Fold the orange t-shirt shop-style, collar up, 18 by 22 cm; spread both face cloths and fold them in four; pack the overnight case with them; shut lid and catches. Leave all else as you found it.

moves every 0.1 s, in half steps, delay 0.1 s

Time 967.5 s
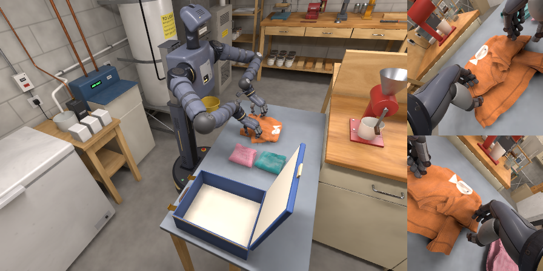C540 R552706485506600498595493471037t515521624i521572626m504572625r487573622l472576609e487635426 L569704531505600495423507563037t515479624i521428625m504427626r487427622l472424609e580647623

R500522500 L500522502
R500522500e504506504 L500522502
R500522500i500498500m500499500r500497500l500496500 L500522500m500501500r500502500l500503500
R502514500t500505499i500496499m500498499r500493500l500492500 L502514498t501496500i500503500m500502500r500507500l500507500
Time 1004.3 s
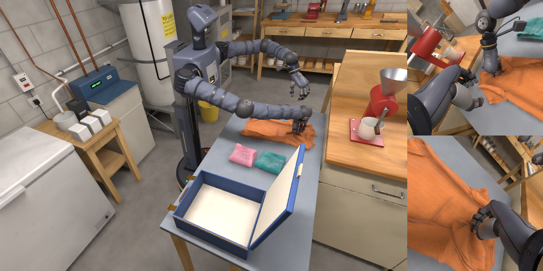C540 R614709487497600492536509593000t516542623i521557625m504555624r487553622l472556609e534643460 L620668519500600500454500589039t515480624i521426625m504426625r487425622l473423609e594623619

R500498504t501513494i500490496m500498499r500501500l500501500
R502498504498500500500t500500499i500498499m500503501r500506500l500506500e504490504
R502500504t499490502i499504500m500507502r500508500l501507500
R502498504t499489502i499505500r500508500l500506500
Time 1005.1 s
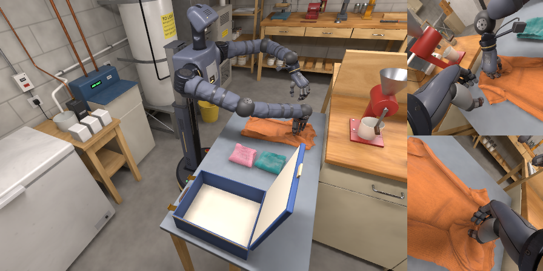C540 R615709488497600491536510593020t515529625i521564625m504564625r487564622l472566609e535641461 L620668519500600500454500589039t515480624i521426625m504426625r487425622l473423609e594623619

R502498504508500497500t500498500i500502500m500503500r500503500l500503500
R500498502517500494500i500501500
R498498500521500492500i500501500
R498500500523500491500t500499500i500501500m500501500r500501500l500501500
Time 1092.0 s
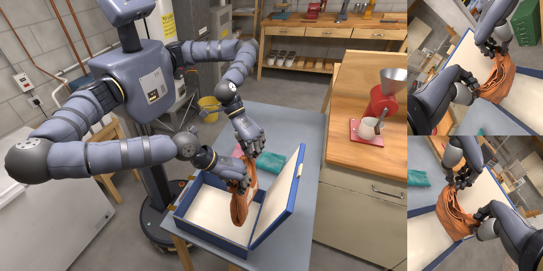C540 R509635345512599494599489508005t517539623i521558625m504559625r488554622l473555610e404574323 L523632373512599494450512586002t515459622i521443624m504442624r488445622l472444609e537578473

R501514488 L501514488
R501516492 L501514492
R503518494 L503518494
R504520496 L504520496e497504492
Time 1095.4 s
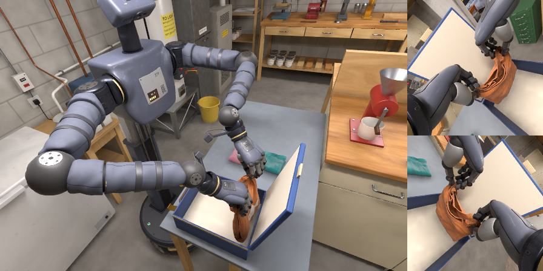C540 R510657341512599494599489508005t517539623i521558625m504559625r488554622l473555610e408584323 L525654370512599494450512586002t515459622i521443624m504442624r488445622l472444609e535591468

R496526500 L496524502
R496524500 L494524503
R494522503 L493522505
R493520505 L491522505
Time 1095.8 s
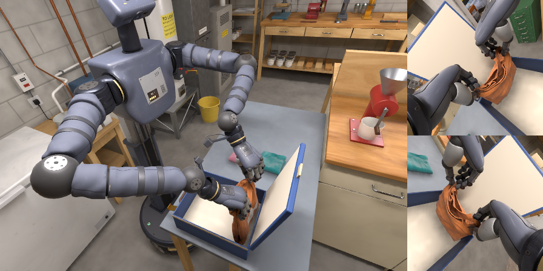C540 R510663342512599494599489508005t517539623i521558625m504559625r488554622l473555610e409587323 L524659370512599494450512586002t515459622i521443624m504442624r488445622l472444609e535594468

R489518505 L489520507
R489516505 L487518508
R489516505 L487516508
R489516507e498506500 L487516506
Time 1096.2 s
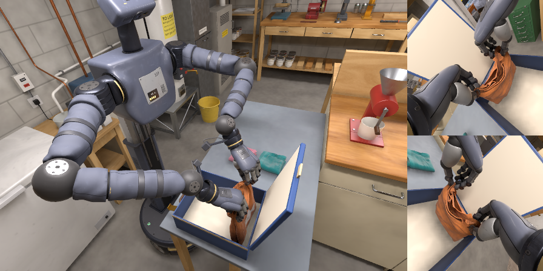C540 R508667343512599494599489508005t517539623i521558625m504559625r488554622l473555610e408589323 L522664371512599494450512586002t515459622i521443624m504442624r488445622l472444609e535597468

R489518507 L487516506
R489516505 L485518508
R487516506 L485518508
R487516508 L485518508e498506496
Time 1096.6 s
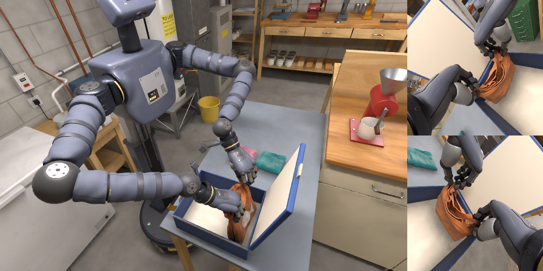C540 R505671344512599494599489508005t517539623i521558625m504559625r488554622l473555610e406591323 L519668372512599494450512586002t515459622i521443624m504442624r488445622l472444609e534600468

R485518508 L483516508
R485518508 L483516508
R485518508 L481518510
R483516508 L481520510
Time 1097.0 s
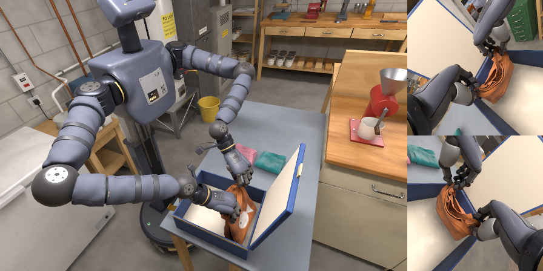C540 R502674345512599494599488508005t517539623i521558625m504559625r488554622l473555610e404594323 L516671374512599494450512586002t515459622i521443624m504442624r488445622l472444609e534602467

R483516508 L481520510
R483516510 L481518510
R481518510 L481518510
R481518508 L481518508
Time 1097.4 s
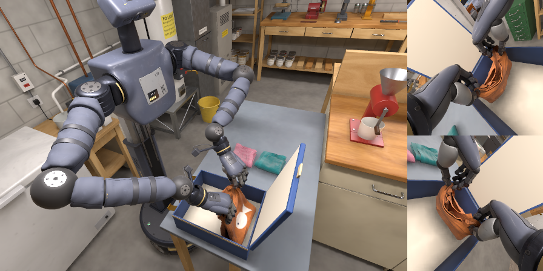C540 R499678347512599494599488508005t517539623i521558625m504559625r488554622l473555610e402597323 L512676376512599494450512586002t515459622i521443624m504442624r488445622l472444609e533605467

R483518508 L481520508
R485518508 L481520510
R485518508 L483518510e496510498
R485518510 L483518510e493508493
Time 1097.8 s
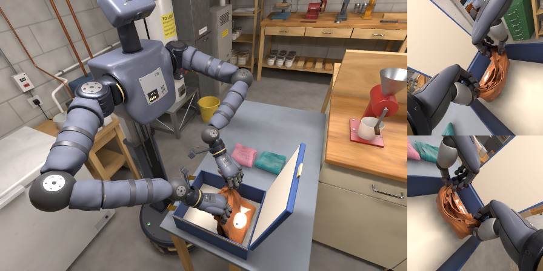C540 R495682349512599494599488508005t517539623i521558625m504559625r488554622l473555610e399600323 L508680378512599494450512586002t515459622i521443624m504442624r488445622l472444609e532609467

R485516508 L483520508
R485516508 L485520508
R487516508498500500500 L485518508
R487518508 L485518508502500498500
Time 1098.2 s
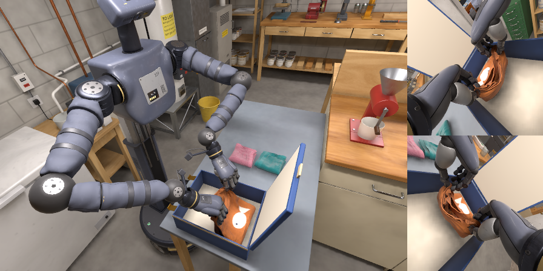C540 R492686350512599494599488508005t517539623i521558625m504559625r488554622l473555610e397603324 L504684380512599494450512586002t515459622i521443624m504442624r488445622l472444609e530611467

R487518508 L485518508
R487516508 L485518506
R485518508 L485518508
R485516508 L485520510
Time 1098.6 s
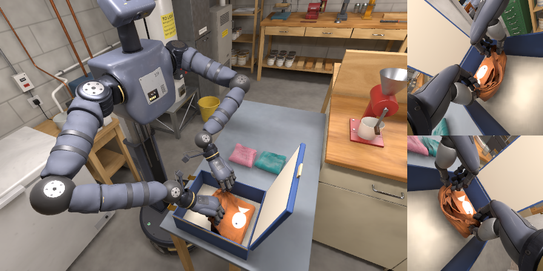C540 R489690352512599493599489508005t517539623i521558625m504559625r488554622l473555610e395605325 L501688381513599494450512586002t515459622i521443624m504442624r488445622l472444609e529615466

R487516508 L487518508
R487516508498500500500 L487518508
R487516506 L487518508502500500500e493508493
R487516506 L487518506e493508493
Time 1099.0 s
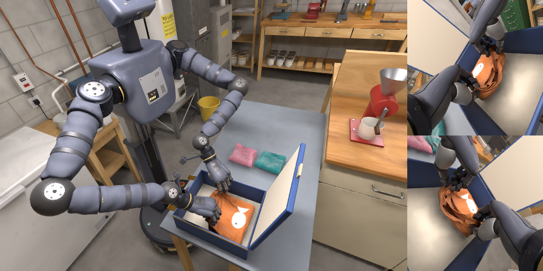C540 R486693353512599492599489508005t517539623i521558625m504559625r488554622l473555610e393608325 L498692383513599494450511586002t515459622i521443624m504442624r488445622l472444609e527618466

R489516505 L487518506e491512495
R489516507 L487518508e492514499
R489516507 L487518508e492514499
R489516507 L489516507e492514499
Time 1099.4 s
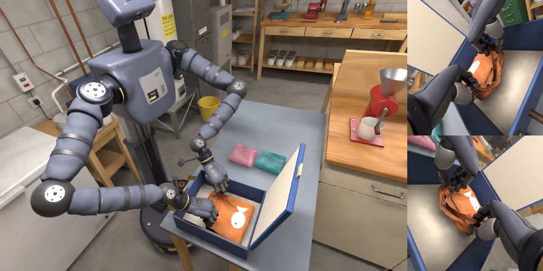C540 R483697354512599492599489508005t517539623i521558625m504559625r488554622l473555610e391610326 L495696384513599495450511586002t515459622i521443624m504442624r488445622l472444609e526620465

R489514505 L489516505e492512499
R489514505 L489518505e492512499
R491514505 L489518505
R491514505 L491516505
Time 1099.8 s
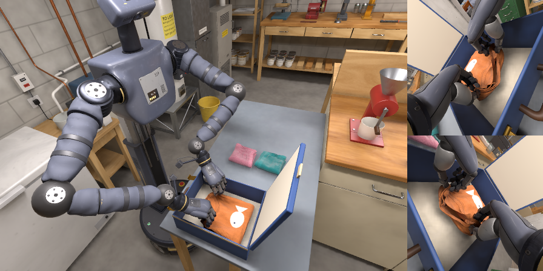C540 R481700356512599492599489508005t517539623i521559625m504559625r488554622l473555610e390612327 L492700386513599495450511586002t515459622i521443624m504442624r488445622l472444609e524623465

R493514505 L493514505
R493514505 L493512505
R494512505 L493512505
R494510503 L494512503
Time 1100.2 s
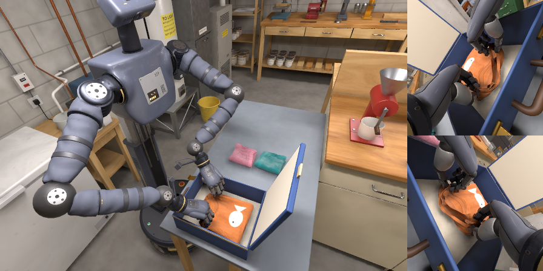C540 R479703357512599492599489508005t517539623i521559625m504559625r488554622l473555610e389614328 L491703387513599495450511586002t515459622i521443624m504442624r488445622l472444609e523625465

R496510502 L496512502
R494510503 L496510502
R494512503 L494510503
R496510502 L494510503e493516507
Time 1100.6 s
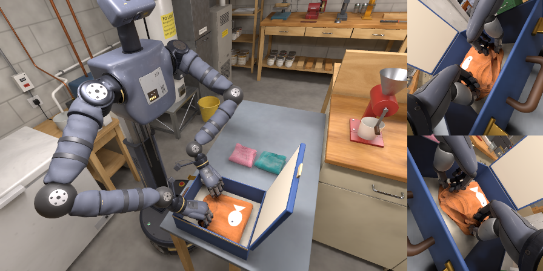C540 R478705357512599492599489509005t517539623i521559625m504559625r488554622l473555610e388616329 L489705387513599495450511586002t515459622i521443624m504442624r488445622l472444609e522627465

R498506502
L500502502
hold
hold
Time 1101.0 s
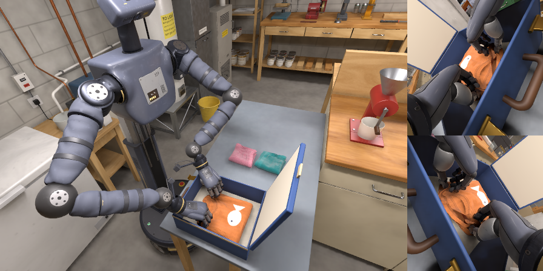C540 R478707358512599492599489508005t517539623i521559625m504558625r488554622l473555610e388617329 L489707387513599495450511586002t515459622i521443624m504442624r488445622l472444609e521629466

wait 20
R500500500502500502500t500511496i500492497m500496498 L500500500500500502500t502490496i499506498m500503499
R500500500502500504500t500514495i500491497 L500500500500500504500t503483493i499510497m500505499
R500500500503500506500t500510497i500493498m500497499r499501500l500502500 L502500500502500504500t502488496i500507498m500503499
R500498500t499500500i500499499m500501500r499505500l500506500 L500500500502500504500t502491497i500506498
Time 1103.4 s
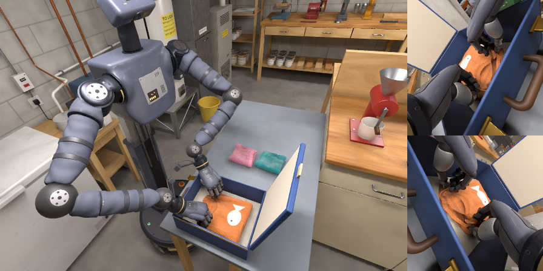C540 R477707358510599493599490508004t517539623i521558625m504558624r488554622l473555610e389616329 L489707387511599496450510586000t515457622i520443624m504444624r488445622l472444609e521629466

R500498498503500506500t498494501i500502500m500503501r500508500 L500498500503500506500t501496499i500504499m501500500r500498500l500498500
R498498498503500508500t498491501i500504500m500505501r500508500l500506499 L500498502505500507500t500505501i500499500m500496501r500494500l500494500
R500498498503500510500t498491501i500505500m500505500l500506500 L500498502505498507500t500511502i500495501m500494501r500492500l500493500
R500498500503500510500r500504500l500505500e523480491 L500498502505498507500t500511502i500495501l500493500
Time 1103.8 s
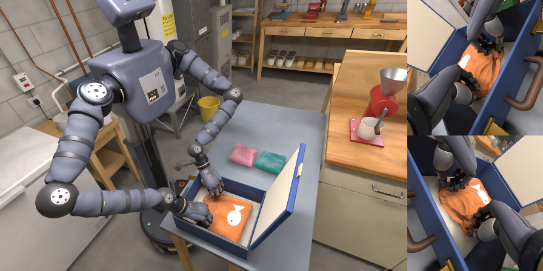C540 R477706357505600495600495508014t516533624i521561625m504562625r487562622l473562609e391614328 L489706388507600499449505586003t515460623i521442625m504441625r488442621l472440609e522628467

R500498498503500510500i500503500m500502500r500503500l500504500 L502498502507500507500t500511502i500493501m500495501r500494500l500494500
R500498498503500510500t500497500i500503500m500503500r500504500l500504500 L502498502507500507500t500506500i500496500
R498498500503500510500 L500498502505500509500t500504500i500496500m500496500r500496500l500496500
R496498500503500508500 L500498502505500509500
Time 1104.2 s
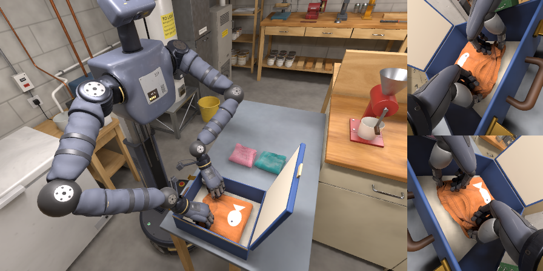C540 R477706357498600497600502508023t515528624i521566625m504566625r487566622l472568609e396610326 L489706388501600503449498586021t515471624i521435625m504436626r488435621l472433609e523627467

R496498502503500510500 L498498504505500509500
R496498502505500511500i500501500l500501500 L496498502507500509500t500501500m500499500r500499500l500499500
R494498505505500511500 L494498503507500509500m500499500
R493500505505500511500 L494500503507500509500
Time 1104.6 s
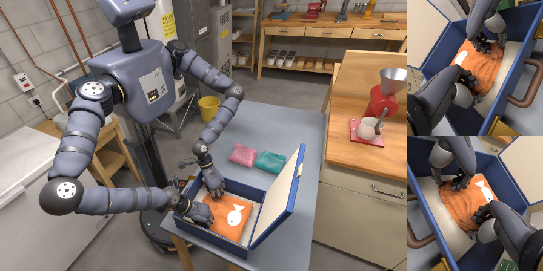C540 R476706357491600500599509508025t515527624i521567625m504567625r487567622l472569609e399607325 L488706389494600507449491586025t515473624i521433626m504433625r488433622l472431609e524626467

R493500505503500512500 L494500503507500509500e506490495
R492500503503500512500 L494498503507500511500
R493500505503500510500 L494498503505500509500
R492498503503500508500 L494500503505500507500
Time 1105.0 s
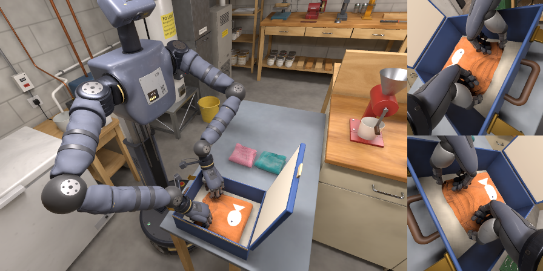C540 R473706358482598503598517509025t515527624i521567625m504567625r487567622l472570609e403605324 L486706390487598513450482585025t515473624i521433626m504433625r488432622l472431609e524624466

R493498505503500508500 L494500503505500506500
R493498505503500508500 L494500503503500506500
R493500505503500508500 L494500503503500506500
R493500505503500506500t500501500r500498500l500498500 L494500503503500508500t500499500i500501500r500503500l500503500
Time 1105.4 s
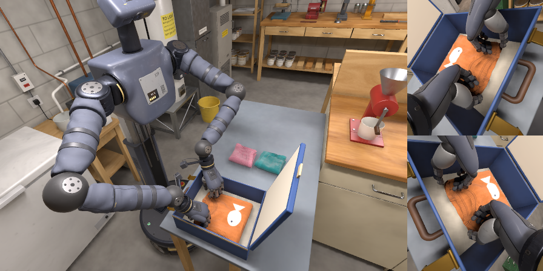C540 R472706359477597505597523509025t515527624i521567625m504567625r487567622l472570609e405603324 L485706390482597515451478584025t515473624i521433626m504433625r488432622l472431609e525624466

R493500505505500506500i500499500r500499500l500499500e510488499 L494500503505500507500t500499500m500501500r500501500l501500500
R491500505505500506500 L494500503505500506500t499500500l501500500
R493498505503500508500r500501500 L492498503503500506500t500501500r500499500l500499500
R491500505503500508500t500501500r500499500l500498500e500502500 L494500503503500506500t500499500i500501500r500502500l500502500
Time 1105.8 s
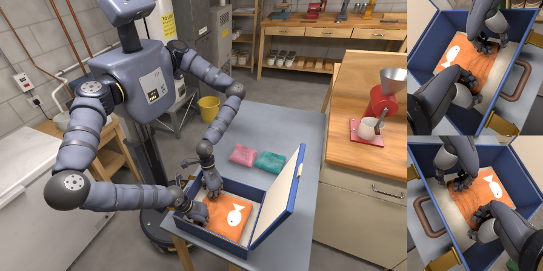C540 R470706361473596508596526510024t515528624i521567625m504567625r487566622l472569609e407601324 L483705391478596518452473584024t515473624i521434626m504433625r488434622l473431609e525623466

R493500505503500506500t501500500m500499500r501500500l500500499e500502500 L494500503505500506500t500499500i500500499r500499500l499500500
R493500505503500506500t501500500r501500500l500500499e502498500 L494498503505500507500t500499500i500499500r500499500
R494496505503500508500t500499500r500501500l500501500e502498500 L494496503503500508500i500499500r500499500l500499500
R494494503503500508500t499500500 L498494502503498506500
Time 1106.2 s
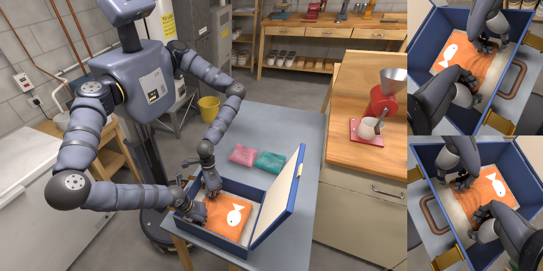C540 R468705362468594510595531510024t516528624i521566625m504566625r488566622l472568609e407601324 L482705391473594521454468583023t515472624i521434625m504434625r488433622l472432609e525623466

R496490502502500504500 L498490500
R500484502e488502499 L500486500500500502500
R500482500 L500482500
R500480498 L502478500
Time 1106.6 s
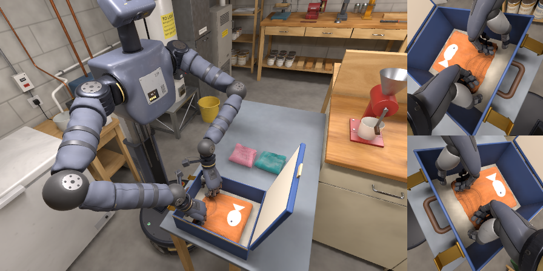C540 R467703362466593511594533511024t515528624i521566625m504566625r488567622l472569609e406600324 L482703392471593521454467582023t515472624i521434625m504434625r488433622l472431609e525622466

R504476498 L504476500
R506474499t500499500m500501500 L504476500t500501500e508482499
R506472497500502496500 L504474498496500496500e508482499
R504472498499502492500i500501500r500501500l500501500 L506470497493500493500i500499500m500499500r500499500l500499500
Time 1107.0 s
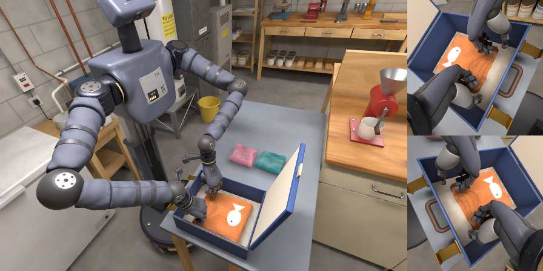C540 R468697362467594511594532510024t515527624i521566625m504567625r488567622l472569609e403598323 L483697391471594520454468583024t515473624i521434625m504434625r488433622l472431609e527618467

R502470496499500490500 L506468499493500493500t500501500
R504468496497500490500t500499500m500501500r500501500l500502500 L506468499493500493500t500501500r500498500l500498500
R506468497497500490500i500501500r500501500 L506468499493500493500t500501500m500499500r500499500
R506468497497500490500t500498500i500501500m500502500r500501500 L506468499493500493500t500502500i500499500m500499500r500499500
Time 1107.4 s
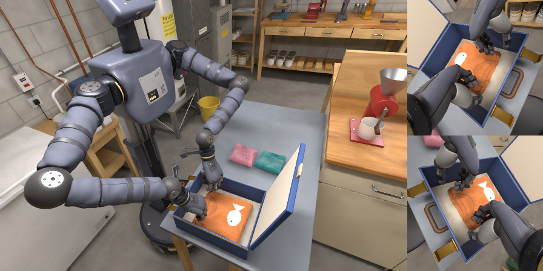C540 R469690361474596510596525509026t514526624i521567625m504567625r487568622l472570609e398595323 L484690391477596515452475584026t515474624i521433625m504433625r488432622l472430609e529616468

R506468495497500490500m500501500r500501500l500501500 L506470499495500493500r500499500l500499500
R506468495499500490500i500501500m500501500r500501500l500501500 L506468497495500491500i500498500m500499500l500499500
R506468497499500490500i500501500m500501500r500501500 L506468497493500491500m500499500r500499500l500499500e508480499
R504468496497500490500t501499500i500502500r500502500l500502500 L506468499493500493500t500501500m500498500r500498500l500498500e508480501
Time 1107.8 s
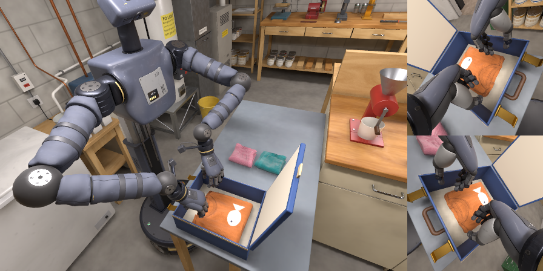C540 R471684360481598508598518509029t514525624i521569625m504569625r487569622l472571609e393593323 L485683390483598510451482585029t515475624i521431625m504431625r487431622l472429609e531612468

R504468498497500490500m500501500 L508468499493500493500i500499500r500499500e506482501
R506470497497500490500r500501500 L506470499493500493500l500499500
R504482500499500494500 L504482500
R500494498
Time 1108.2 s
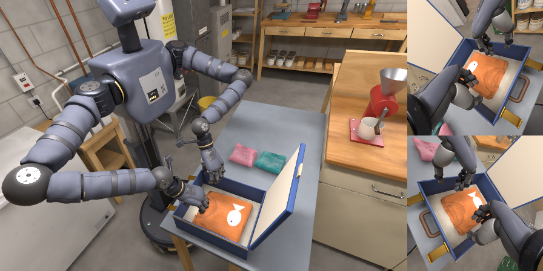C540 R472678359487599506599512509031t515524624i521570625m504570625r487571622l472573609e389592323 L487678390488599506450488586031t515476624i521430625m504430625r487430622l472427609e532610469

hold
hold
hold
hold
R497488494498498498500 L508490513498506496500t500501500r500499500l500499500
